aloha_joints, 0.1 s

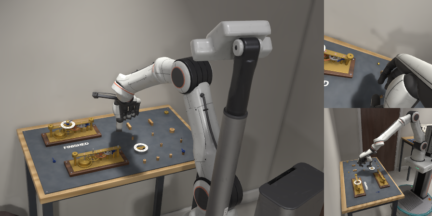R joints 6 25 100 -51 35 58, 713 -127 82, 0 1 -100, 75 -66 -1, 17, tips 24 39 155, 24 94 157, 9 62 105, -14 57 93, -30 55 84. Torso joints 537. Base. Camera -537 833 1067, 63 -60 -49, -66 -75 8
[0.107, 0.429, 1.751, -0.886, 0.617, 1.018, 0.13, 0.024, 0.039, 0.155, 0.024, 0.094, 0.157, 0.009, 0.062, 0.105, -0.014, 0.057, 0.093, -0.030, 0.055, 0.084, 0.537, 0.000, 0.000, 0.000]

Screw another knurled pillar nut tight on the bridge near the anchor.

[0.199, 0.477, 1.698, -0.818, 0.546, 0.893, 0.12, 0.024, 0.040, 0.155, 0.024, 0.094, 0.157, 0.009, 0.062, 0.105, -0.014, 0.057, 0.094, -0.030, 0.055, 0.085, 0.537, 0.000, 0.000, 0.000]
